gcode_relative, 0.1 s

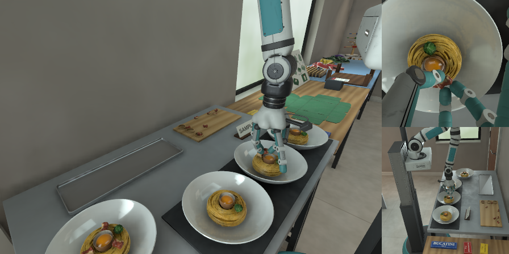R 309 -14 91, 0 0 -100, 94 35 0, 14, tips 0 -15 147, 106 -35 135, 8 12 147, -9 12 147, -106 -34 135. Base. Camera 201 557 456, 51 -73 -46, -83 -56 -3

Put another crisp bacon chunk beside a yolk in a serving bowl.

G91 G1 X-5.1 Y4.8 Z-5.0 A0.0 B0.0 C0.0 S0.3
